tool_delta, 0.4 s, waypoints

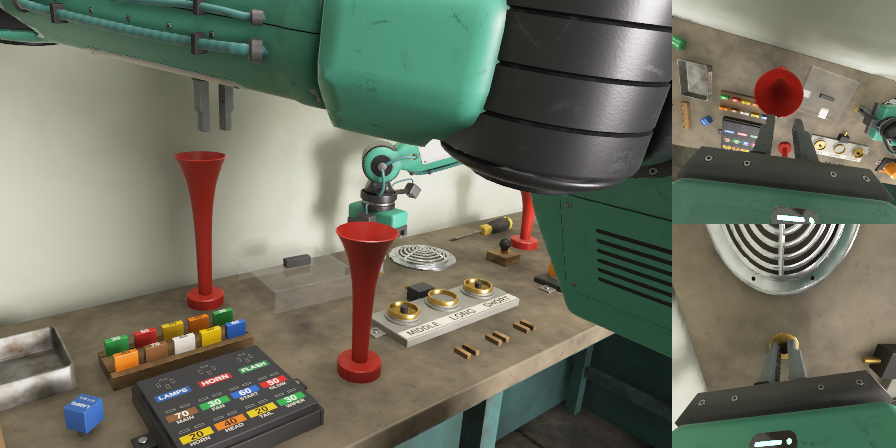R 91 398 992, 0 100 0, 74 0 -67, 11. L -178 108 820, 0 100 1, 76 0 65, 25. Base. Camera 412, 1 30 95, 100 -4 0

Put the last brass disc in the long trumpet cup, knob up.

R487546424501500455489 L501500500500500500501 B500500500
